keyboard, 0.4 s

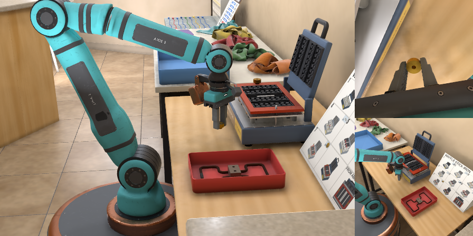R 122 587 1498, 0 100 0, -66 0 -75, 27. Camera 639, -1 35 94, 100 3 0

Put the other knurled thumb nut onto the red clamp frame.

> d53 r76 s21 q1 x27
